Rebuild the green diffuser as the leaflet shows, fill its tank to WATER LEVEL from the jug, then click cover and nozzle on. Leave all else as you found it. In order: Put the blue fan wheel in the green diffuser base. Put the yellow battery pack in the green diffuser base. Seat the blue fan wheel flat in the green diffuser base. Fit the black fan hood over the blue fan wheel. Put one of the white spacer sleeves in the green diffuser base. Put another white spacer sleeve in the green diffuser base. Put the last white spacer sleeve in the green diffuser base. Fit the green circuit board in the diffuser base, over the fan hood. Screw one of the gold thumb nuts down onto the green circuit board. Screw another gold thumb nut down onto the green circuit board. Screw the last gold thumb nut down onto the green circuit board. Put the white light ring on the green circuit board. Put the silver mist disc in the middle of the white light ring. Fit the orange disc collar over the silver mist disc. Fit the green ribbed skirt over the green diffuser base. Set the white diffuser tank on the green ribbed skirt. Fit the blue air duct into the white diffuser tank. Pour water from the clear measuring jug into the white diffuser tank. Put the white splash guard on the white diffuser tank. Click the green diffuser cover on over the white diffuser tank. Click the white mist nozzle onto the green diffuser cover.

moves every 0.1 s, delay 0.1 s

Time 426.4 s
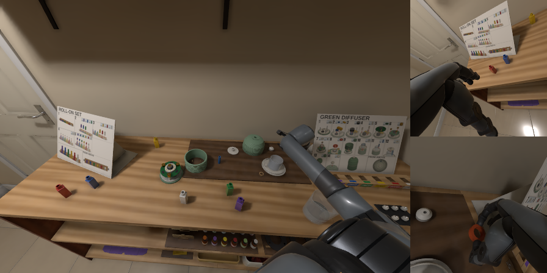C538 R615633383502600502577497564016t517523608i526567609m506544565r487541558e604597276 L363580267500600500542500409096t517513622i529394623m506393625r482393621e389592181 E475538

R451486494499487501500
R448493494499487501500
R447497493499487500500
R447499493500487500500e497503502
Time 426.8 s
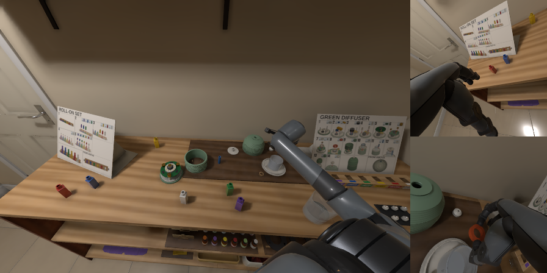C538 R596628381502600501565498576016t517523608i526567609m506545564r487542557e603599275 L363580267500600500542500409096t517513622i529394623m506393625r482393621e389593181 E475538

R448500494500488501500e497502504
R449500494499488501500e495503507
R448500493499488501500e493504509
R448500494500488501500e492504510
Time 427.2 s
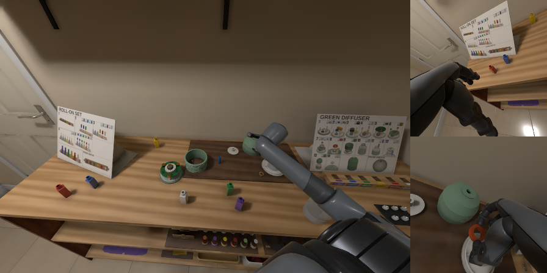C538 R570627378502600501548498588016t517523608i526567609m506545563r487542557e601600278 L363580267500600500542500409096t517513622i529394623m506393625r482393621e389593181 E475538

R448501494500488500500
R448501493500487500500
R448500493500488501500
R448500493499488501500
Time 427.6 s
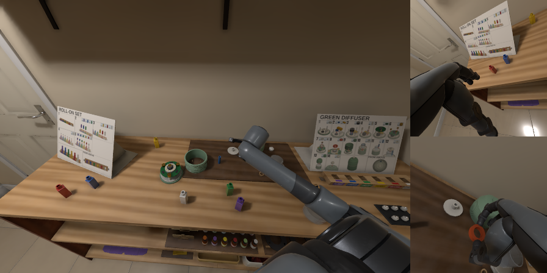C538 R547628375502600502530498595016t517523608i526567609m506545563r487542557e596603284 L363580267500600500542500409096t517513622i529394623m506393625r482393621e390593181 E475538

R448501494499488501500
R448501494500488501500e483503518
R449500493500488501500
R449500493500487500500
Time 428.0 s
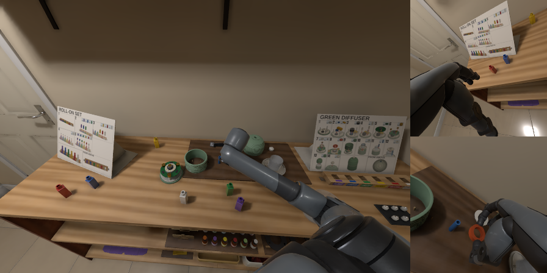C538 R526628372501600502515498599016t517523608i526567609m506545563r487542557e590604290 L363580267500600500542500409096t517513622i529394623m506393625r482393621e390593181 E475538

R448500494500487500500
R448500494500488501500
R448501494500488501500
R448500493500488501500e472501518
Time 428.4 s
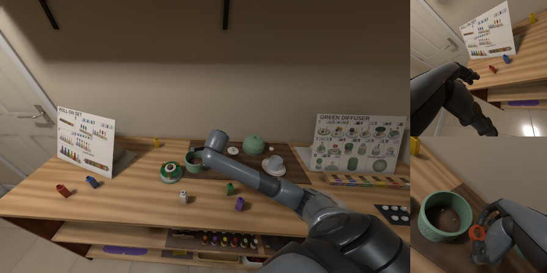C538 R500628369501600502493498600016t517523608i526567609m506545563r487542557e575607300 L363580267500600500542500409096t517513622i529394623m506393625r482393621e390593181 E475538

R449500493500488501500e472499517
R448501494500488501500
R448502494500487501500
R450503493499488500500
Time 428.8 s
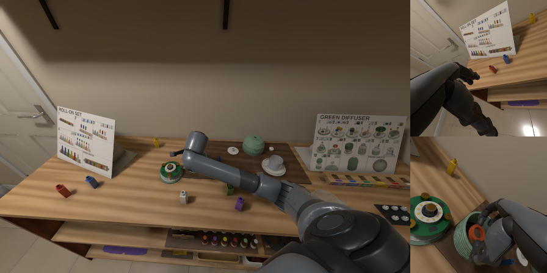C538 R480628367500600502477498597016t517523608i526567609m506545563r487542557e565606306 L363580267500600500542500409096t517513622i529394623m506393625r482393621e389593181 E475538

R453505494500489501500
R463507495500491501500
R475508497500493501500
R488505499
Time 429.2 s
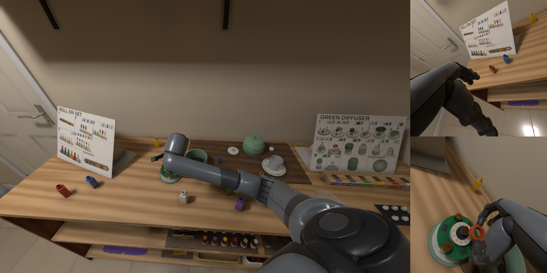C538 R458631364500600501460499592016t517523608i526567609m506545563r487542557e551606310 L363580267500600500542500409096t517513622i529394623m506393625r482393621e390593181 E475538

R497502500
hold
hold
R500500499502500495500
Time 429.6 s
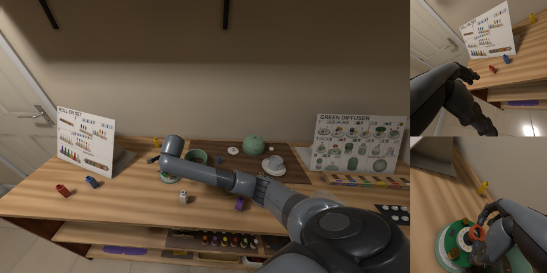C538 R456632364500600501458499591016t517523608i526567609m506545563r487542557e550606310 L363580267500600500542500409096t517513622i529394623m506393625r482393621e389593181 E475538

R499501499505500490500
R498501499506500487500
R498502499507500485500e485490509
R499503500506500486500
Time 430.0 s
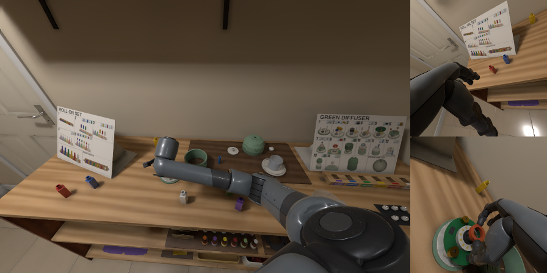C538 R456632364515598508458499591016t517523608i526567609m506545563r487542557e544603313 L363580267500600500542500409096t517513622i529394623m506393625r482393621e390593181 E475538

R499503500505500489500
R500504499
R501503500
R501503500500500500500
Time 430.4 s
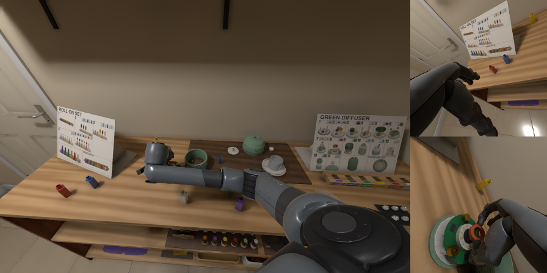C538 R456633364528595514458498591016t517523608i526567609m506545563r487542557e541601314 L363580267500600500542500409096t517513622i529394623m506393625r482393621e390593181 E475538

R500503500t502505498r500501499
R500502500
R501501500
R502500501
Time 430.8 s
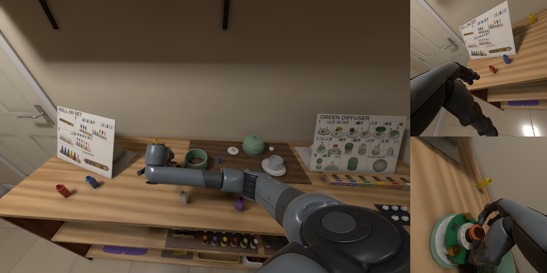C538 R456634364528595514458498591016t517523608i526567609m506545563r486543556e541602314 L363580267500600500542500409096t517513622i529394623m506393625r482393621e389593181 E475538

R503500501
R503500501499500502500
R502501501498500505500
R501501500496500508500
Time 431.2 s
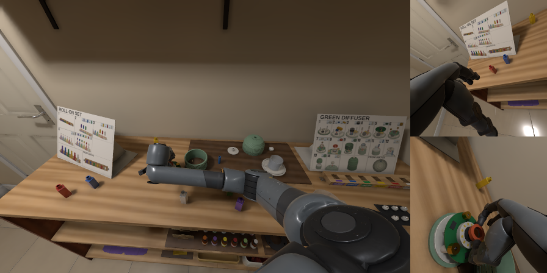C538 R457635364527595514458498591016t518523608i526567609m506545563r486543556e543602313 L363580267500600500542500409096t517513622i529394623m506393625r482393621e390593181 E475538

R502502500495500510500
R502502501495500511500
R502502501495501511500
R501501500495501511500
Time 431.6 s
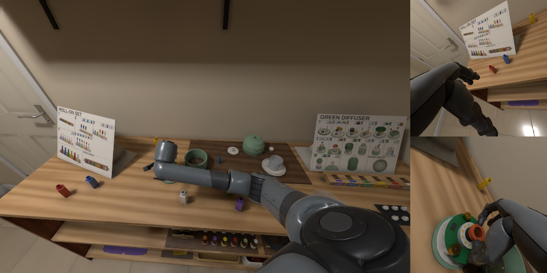C538 R457636364513599507458499591016t518523608i526567609m506545563r486543556e547604311 L363580267500600500542500409096t517513622i529394623m506393625r482393621e390593181 E475538

R500502500496500509500
R500503500498500505500
R500504500
R499505499
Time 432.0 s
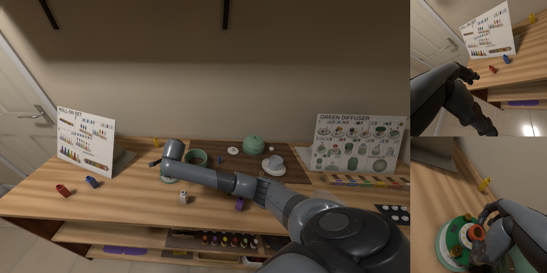C538 R457637364500600502459499591016t518523608i526567609m506545563r486543556e551607309 L363580267500600500542500409096t517513622i529394623m506393625r482393621e389593181 E475538

R499504499
R500502500
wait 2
Rt501503499i500496499
Rt500500501i500499500
Rt500499500i500501500
Rt500498500i500501500
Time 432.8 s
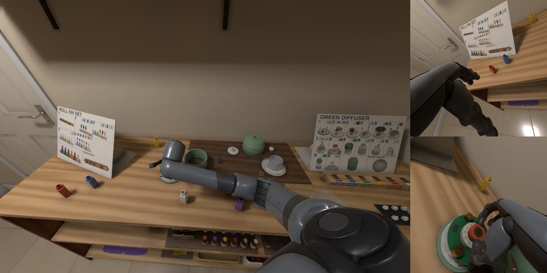C538 R457638364500600502459498591017t518523608i526568609m506545563r486543556e551607309 L363580267500600500542500409096t517513622i529394623m506393625r482393621e389593181 E475538

Rt500497500i500502500
Rt500497500i500503500
Rt500492501i501509500m500499504r500499504
Rt500488508i501513508m500500506r500497506
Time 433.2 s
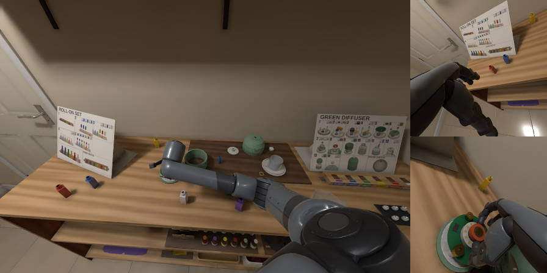C538 R457638364500600502459499591022t517520608i526571609m506545564r486543556e551607309 L363580267500600500542500409096t517513622i529394623m506393625r482393621e390593181 E475538

Rt499486513i501516515m500500506r500498507
R500499500t499484513i501517514m500500506r500499506
Rt500482507i501516507m500500505r500500504
Rt500483501i501513501m500499504r500500503
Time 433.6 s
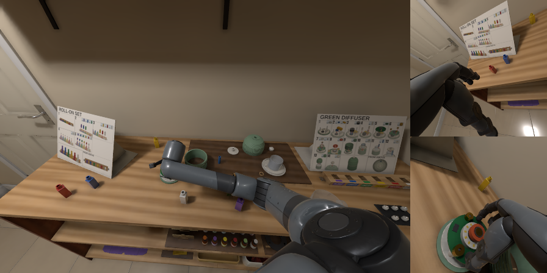C538 R457638364500600502459498591055t516498623i528596625m506544572r487540565e551607309 L363580267500600500542500409096t517513622i529394623m506393625r482393621e389593181 E475538

Rt501488499i501510499
Rm500500501
hold
hold
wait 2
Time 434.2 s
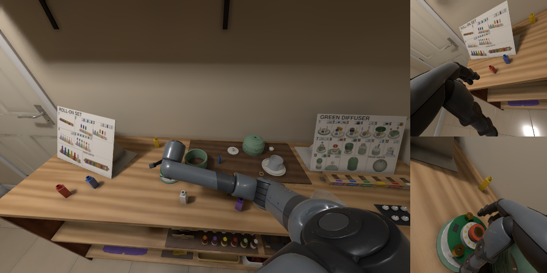C538 R457638364500600502459499591072t517487622i529606624m506544575r487540566e551607309 L363580267500600500542500409096t517513622i529394623m506393625r482393621e390593181 E475538

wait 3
R500499500
R500495500
R500488500
R504479502e504492507
R511469505
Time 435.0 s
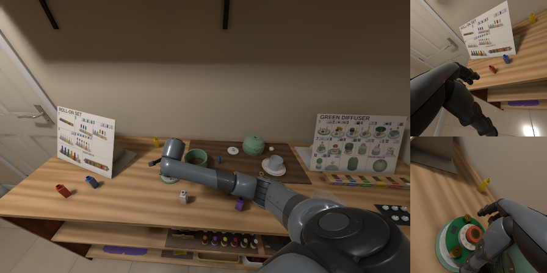C538 R457634364500600502459498591072t517487622i529606624m506544575r487540566e551606309 L363580267500600500542500409096t517513622i529394623m506393625r482393621e390593181 E475538

R523469511499499500500
R536479517
R544490521499500500500
R545498522
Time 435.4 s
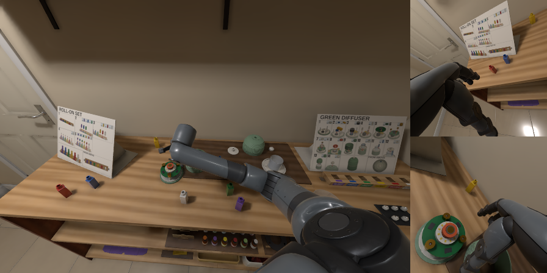C538 R469623370500600501458499591072t517487622i529606624m506544575r487540566e558603312 L363580267500600500542500409096t517513622i529394623m506393625r482393621e390593181 E475538

R539504519
R527509514
R516509508499500499500
R507505503
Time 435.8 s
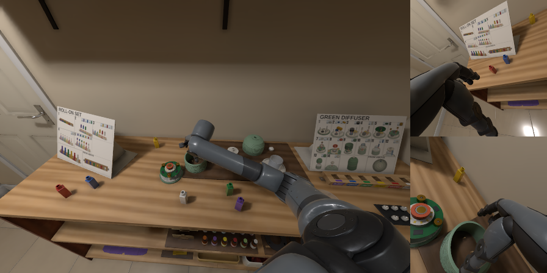C538 R484626377500600500458500591072t517487622i529606624m506544575r487540566e569601309 L363580267500600500542500409096t517513622i529394623m506393625r482393621e389593181 E475538

hold
hold
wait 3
Rt500497499i500504498m500501505r500500501
Rt500490495i501513493m500513524r500502515
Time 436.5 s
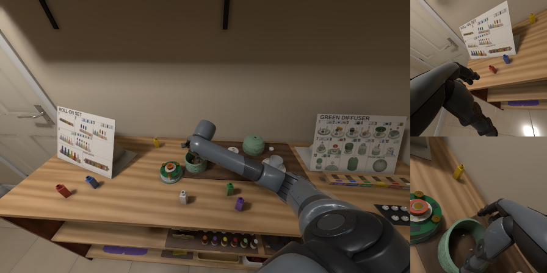C538 R485627378501600500458501591072t517487622i529606624m506544575r487540566e570601309 L363580267500600500542500409096t517513622i529394623m506393625r482393621e390593181 E475538

Rt500483491i502519488m500546540r499526542
Rt500481486i502518487m500577528r495562545
Rt500486489i501512490m500574507r493586519
Ri501507493r494566496
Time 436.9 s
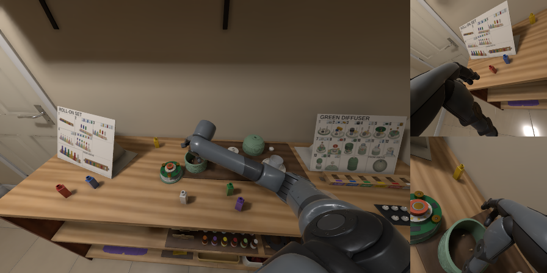C538 R485627378501600500458501591096t517468611i531625611m506602616r484580615e570601309 L363580267500600500542500409096t517513622i529394623m506393625r482393621e390593181 E475538

hold
Rr499510494
R500501499t500503502i500497503m500497503r500499502
R500506499t500501501i500499501m500499501r500497504
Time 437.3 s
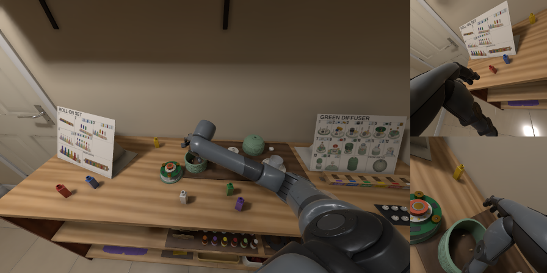C538 R485627377501600500458501591096t517464607i532629607m506630608r480630605e570601309 L363580267500600500542500409096t517513622i529394623m506393625r482393621e390593181 E475538

R500511498t500504503i500498502m500498501
R501518498i500497503m500497502
R501523498t500502501i500498501m500499501
R500521498i500498501m500499501
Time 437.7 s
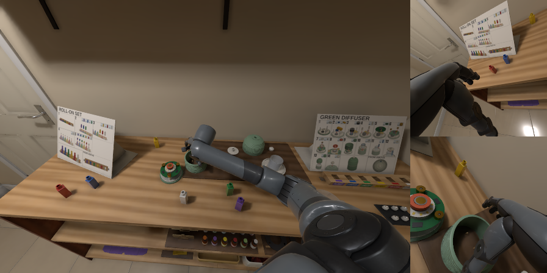C538 R485634377501600499458501591096t517467609i531626610m506627611r480626608e570604306 L363580267500600500542500409096t517513622i529394623m506393625r482393621e390593181 E475538

R500515499t500502501i500498501
R500508500t500505503i500497502m500499500
Rt500501501i500501499m500500501e503498500
Rt500504503i501500500m500499501
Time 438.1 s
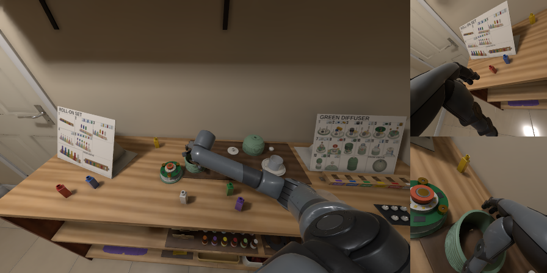C538 R485638377501600499458501591096t517468609i531624611m506627611r480626609e570604306 L363580268500600500542500409096t517513622i529394623m506393625r482393621e390593181 E475538

Rt500501500i500501500
Rt500502502i500499501m500497502r500496503
R501503500t500505505i500496503m500495504r501494505
Rt500504506i499496504r501494504
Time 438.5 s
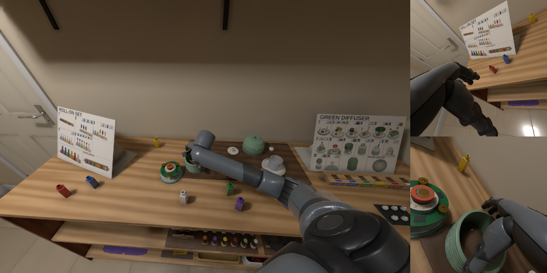C538 R485638377501600499458501591096t517467609i531624611m506625613r480624610e570604306 L363580267500600500542500409096t517513622i529394623m506393625r482393621e390593181 E475538

Rt500506505m500495503r501494504
Rt500505503i500496503m500495503r501494504
Rt500498498i499494504m500495503r501495503
Ri499494504m500496503r501495503
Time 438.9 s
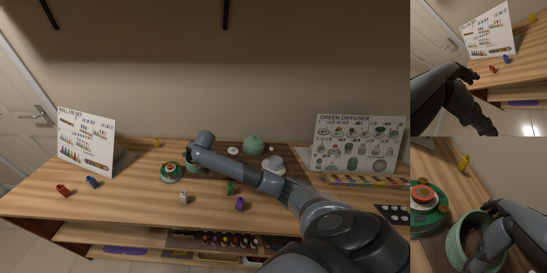C538 R485638377501600499458501591096t517471614i530618616m506618618r481616616e571604306 L363580267500600500542500409096t517513622i529394623m506393625r482393621e390593181 E475538

Rt500499499i499495503m500496503r501495503
Ri499495503m500496503r500495503
Ri499495503m500496503r500495503
Ri500499501m500496503r500495502
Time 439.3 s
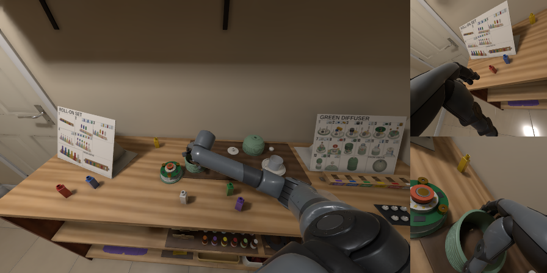C538 R485638377501600499458501591096t517469612i530613619m506614621r482610619e571604306 L363580267500600500542500409096t517513622i529394623m506393625r482393621e390593181 E475538

Ri500501500m500495503r500495501
Ri500501499m500495503r500495501
Rt500504502i500495502m500499500r500499500
Rt500511507i499490504m500497500r500499501
Rt499518510i499487505m500494500r500499501
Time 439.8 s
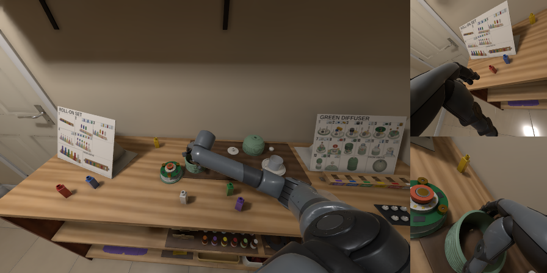C538 R485638377501600499458501591096t517469612i530612620m506611623r482606621e571604306 L363580267500600500542500409096t517513622i529394623m506393625r482393621e390593181 E475538

Rt499519509m500493501r500497501
Rt499511505i500492503m500495501
Rt500507503
Rt499505502r500497501
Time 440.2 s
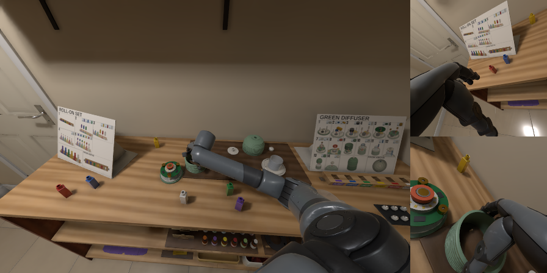C538 R485638377500600500458500591096t517475616i530611621m506610623r482605621e571604306 L363580267500600500542500409096t517513622i529394623m506393625r482393621e390593181 E475538

R500503500500500500500
hold
R501501500t499506503i500490503m500494501r500497501
R500495500
R500486500t499508503i500489503m500493501
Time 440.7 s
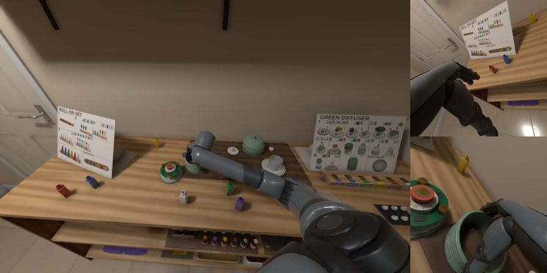C538 R485638377500600500458500591096t517475616i530611621m506610623r482605621e571604306 L363580267500600500542500409096t517513622i529394623m506393625r482393621e390593181 E475538

R498471500
R496461498t499510504i500490503r500496501
R485459493t498509504i500489504m500492501
R473464488
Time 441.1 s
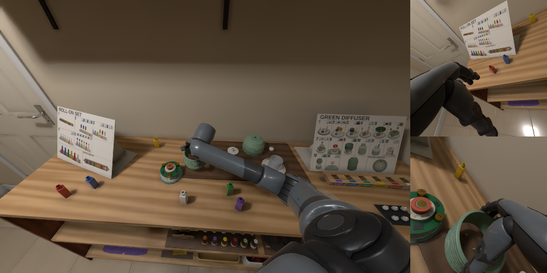C538 R483625376500600500459500591096t517476617i529609621m506610623r482605621e568601310 L363580267500600500542500409096t517513622i529394623m506393625r482393621e389593181 E475538

R462476483
R456489480
R456497480
R458502481e469499505
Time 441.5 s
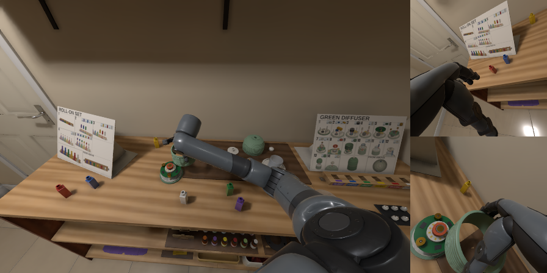C538 R466616368500600500459500591096t516474616i529609621m506609623r482605622e554600314 L363580267500600500542500409096t517513622i529394623m506393625r482393621e390593181 E475538

R467508485e477500503
R479510490
R490507495t499509504i500489503m500492501r500496501
hold
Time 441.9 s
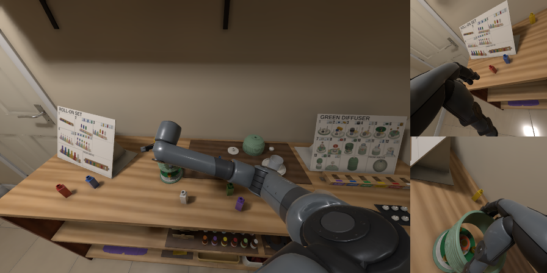C538 R453619362501600500458500591096t516474616i529609621m506609623r482605622e547600315 L363580267500600500542500409096t517513622i529394623m506393625r482393621e390592181 E475538

hold
hold
R500506500
R500513500
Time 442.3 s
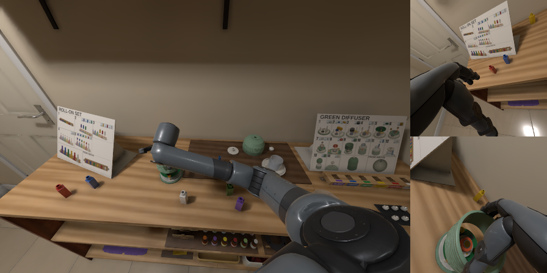C538 R453619362500600500458500591096t516474616i529608621m506609623r482605622e547601315 L363580267500600500542500409096t517513622i529394623m506393625r482393621e389592181 E475538

R500518500t500508503i500490503r500495501
R499520500
R499521500
R499521500499500499500i500490503m500491501r500495501
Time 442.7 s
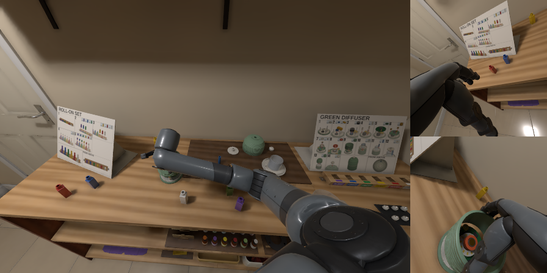C538 R453628362501600500458500591096t517475616i529608621m506609623r482604622e547603312 L363580267500600500542500409096t517513622i529394623m506393625r482393621e389592181 E475538

R500519500t498507503i500490503r500495501
R500515500i500490503r500495501
R501511500i500490503r500495501
R501507501i500490503r500495501
